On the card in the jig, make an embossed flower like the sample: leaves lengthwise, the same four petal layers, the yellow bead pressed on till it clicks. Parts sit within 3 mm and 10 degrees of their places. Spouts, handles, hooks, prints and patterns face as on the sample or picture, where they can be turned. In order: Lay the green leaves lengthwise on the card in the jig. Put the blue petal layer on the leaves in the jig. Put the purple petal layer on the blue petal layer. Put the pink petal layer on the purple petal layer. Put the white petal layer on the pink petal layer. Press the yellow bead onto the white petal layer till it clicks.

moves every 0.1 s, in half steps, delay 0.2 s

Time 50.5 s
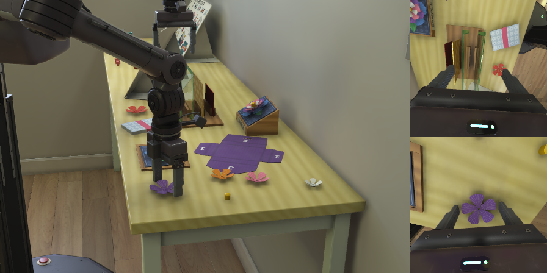C521 R481642535500600500556500417073e432533495 L478588663500600500403500477101e432507720

hold
R496500498
R496492500
R498484500
R498470500
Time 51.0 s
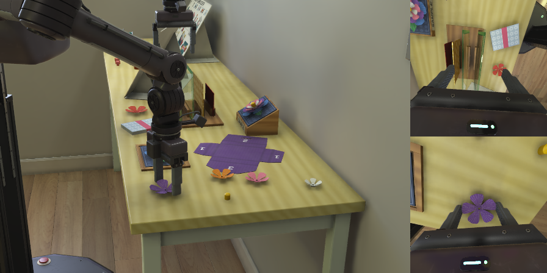C521 R480641535500600500556500417071e431532495 L478588663500600500403500477101e432507720

R496462500e494478494
R498462500e498478500
R498468500
R498482498
hold
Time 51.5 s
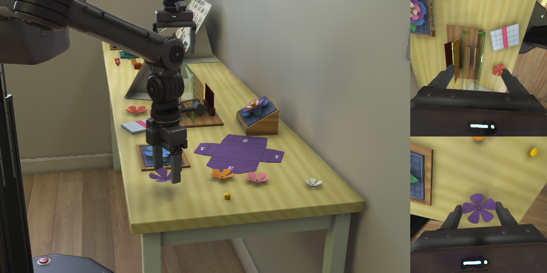C521 R480632535500600500556500417071e430527494 L478588663500600500403500477101e432508720

R498498500
hold
R498496502
R496482512500502498500
R493468528500504498500
R488472558500506500500
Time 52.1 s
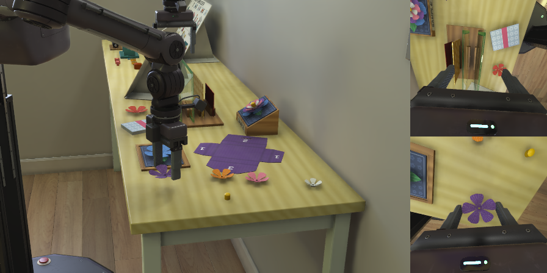C521 R480630536500600500556500417071e429527494 L478588663500600500403500477101e432508720

R483484587500506500500
R483492601500508500500e544500548
R482498605500508500500e548500558
R482500605500508500500
R480500605500508500500
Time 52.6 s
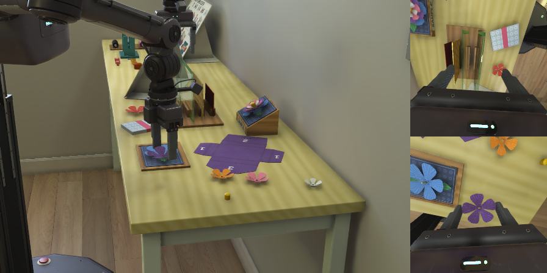C521 R477626559501600500550499414071e438526504 L478588663500600500403500477101e432507720

R481506601502508500500
R483516591502506500500
R490526562500504500500
R493532530500504500500
R496520508e508508510
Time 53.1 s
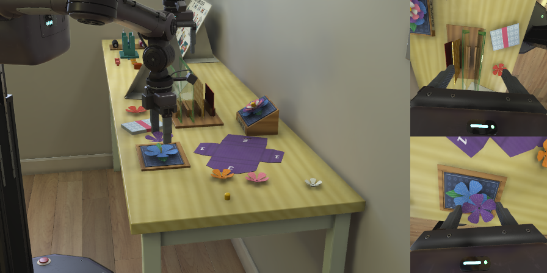C521 R473628584500600500545500411071e449531521 L478588664500600500403500477101e432508720

hold
R498498498
hold
hold
R502504500
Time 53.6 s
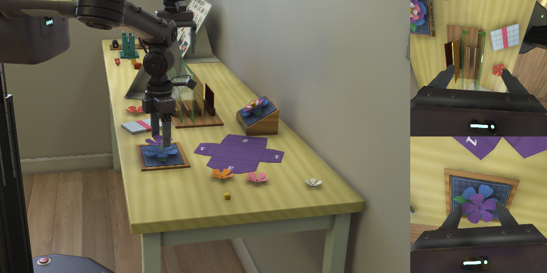C521 R473632586500600500543500410071e449532523 L478588663500600500403500478101e432507720

R504510500
R504512500
R504510500
R500510500
R496510498
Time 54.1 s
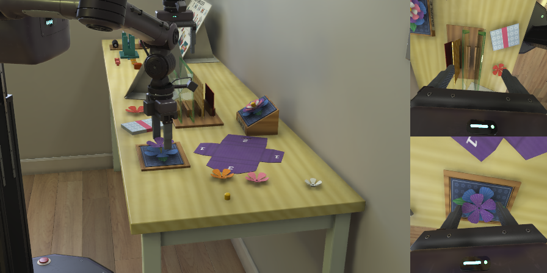C521 R474635586500600500543500410071e450534524 L478588663500600500403500477101e432507720

R496510498
R498510498
R498510498
R498508498
R498504500
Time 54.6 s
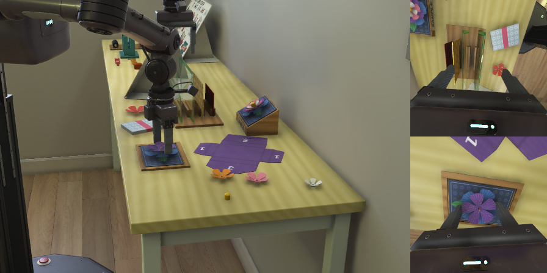C521 R474638586500600500544500410071e450536525 L478588663500600500403500477101e432507720

hold
hold
R498502498502500500514
hold
hold
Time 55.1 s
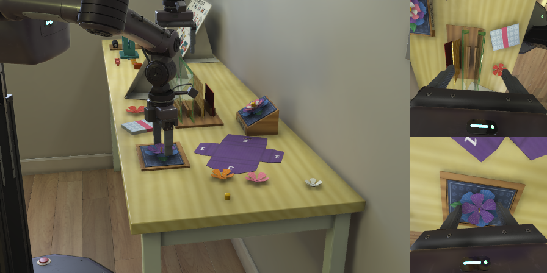C521 R474638586500600500544500410072e450536525 L478588663500600500403500477101e432507720

hold
hold
hold
hold
R498500500
hold
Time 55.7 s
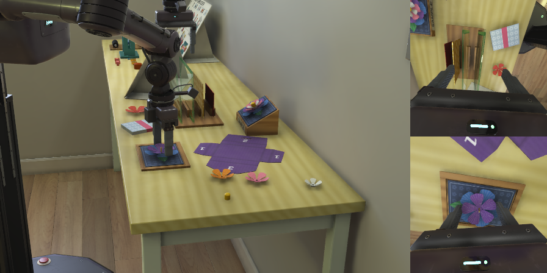C521 R474639586500600500543500410085e449537524 L478588664500600500403500477101e432507720

R498488500
R498474498
R498456494
R500438488
R509444472e491464480
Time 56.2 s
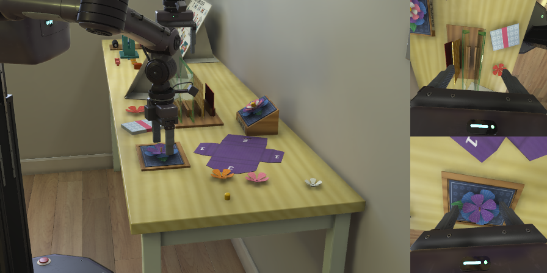C521 R474635586500600501544500410086e449534523 L478588664500600500403500477101e432507720

R518472449e487472472
R520494447e487488472
R513506460e492504486
R505508480
R500502494
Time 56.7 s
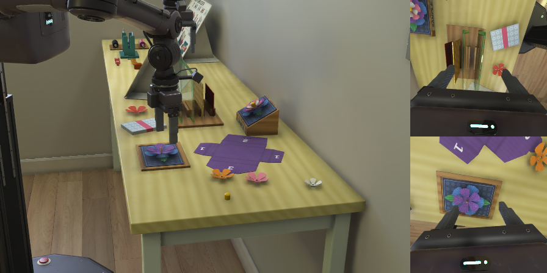C521 R478627576500600501543501410086e446528516 L478588663500600500403500477101e432507720

R498498498
hold
hold
hold
B500497504
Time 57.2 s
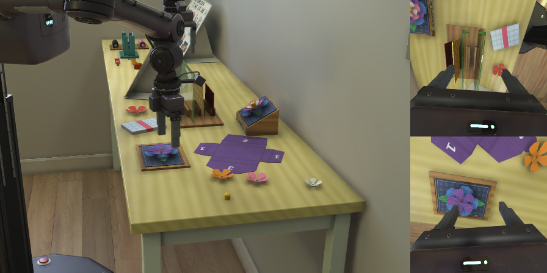C521 R479627575500600501544500410086e446529515 L478588664500600499403500477101e432507720

B500492513
B501484525
B502477536
B502470547
B503464555
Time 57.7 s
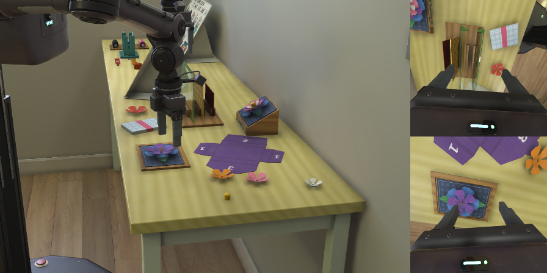C521 R480627576500600500548500412086e451529514 L474589665500600499404500472101e423507718

B504459563
B505456569
B505454573
B505453574
B505453575
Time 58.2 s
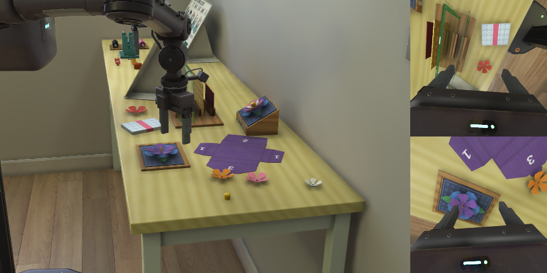C521 R484627581500600501568500426086e472529514 L457588665500600500413500450101e394507705

B505454573
B505456570
B504459565
B503463558
B502469549
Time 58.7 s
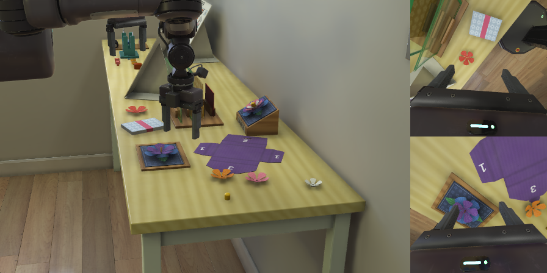C521 R487627588500600501587500450086e494529521 L436588661500600500432500426101e367507682

B502475540
B501482529
B501489517
hold
hold
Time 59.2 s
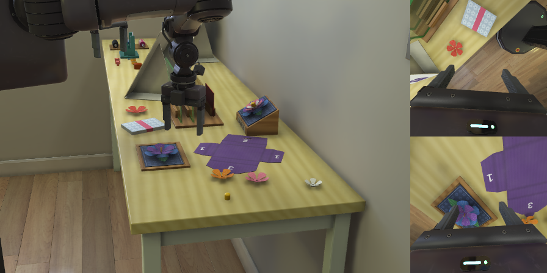C521 R488627592500600501593501462086e504529526 L428588657500600500443500418101e355507668

hold
hold
hold
hold
hold
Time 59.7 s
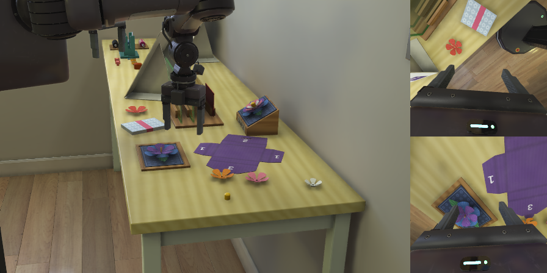C521 R488627592500600500593500463086e504529526 L427588657500600500443500418101e355507669

hold
hold
R514494483500504500483
R534490466500508500500
R555492447500512500500
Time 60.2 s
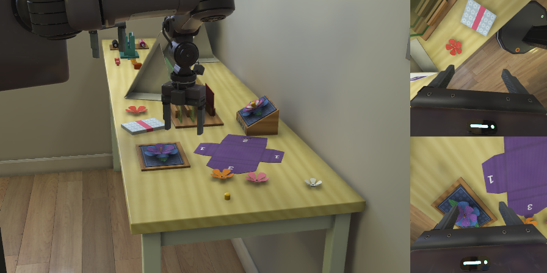C521 R489627591500600500592500462086e504528524 L427589657500600500443500418101e355507668

R570496434500516500500
R577498427500518500500e508494429
R578500425500518500500e503492433
R580498427499518499500e501496439
R578498425499518499500e498500442
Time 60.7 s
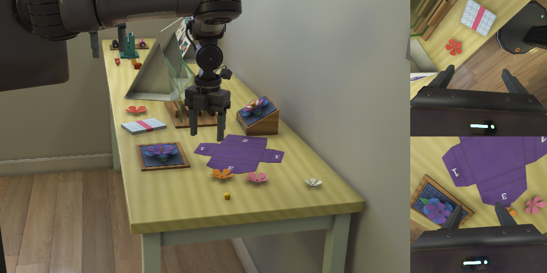C521 R508626574500600501586501448069e507527506 L428588657500600500443500418101e355508668

R578500425500518500500e495498448
R577506427500518500500
R573522434500518500500
R562540443500518500500
R538544464500514497500
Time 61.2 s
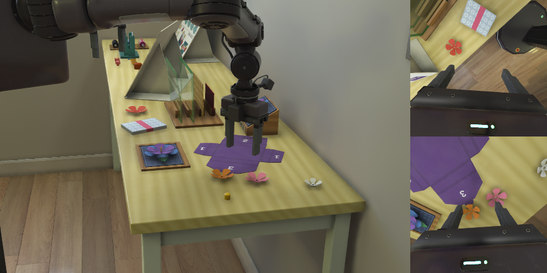C521 R530628554499600500575501434069e505528491 L428588657500600500443500418101e355508668

R515540484500508497500
R501522496500504500500
R497506500
hold
R499498499
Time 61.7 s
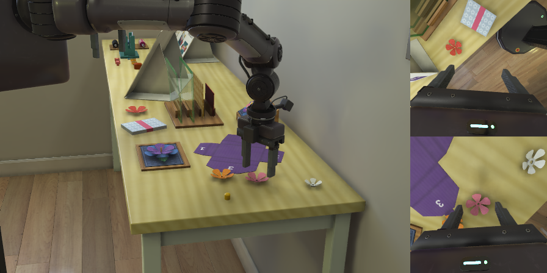C521 R536637549500600500570500429069e505532491 L428588657500600500443500418101e355508668

R499500499
R497510500
R497520500
R499520499
R499516499
hold
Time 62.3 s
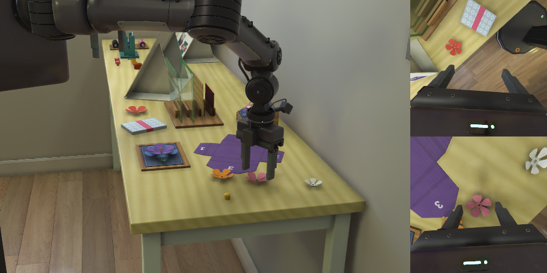C521 R535640549500600500570500429069e506534492 L428588657500600500443500418101e355508668

R499502499
R499498499500500497487
hold
R497498500500500500500
hold
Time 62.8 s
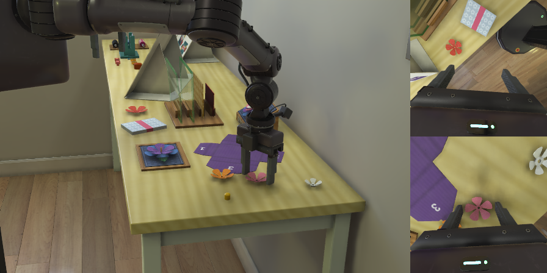C521 R535641549501600500570499429069e506534492 L428588657500600500443500418101e355508668

hold
hold
hold
hold
hold
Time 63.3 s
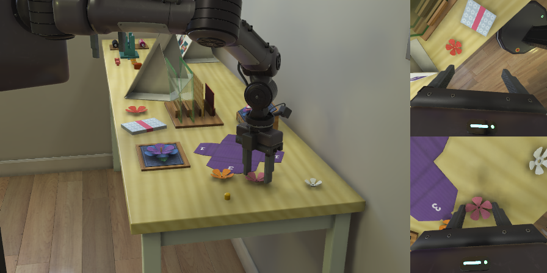C521 R535641549500600500570500429056e506534492 L428588657500600500443500418101e355508668

hold
hold
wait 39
R499498499
R499490499
R499480499
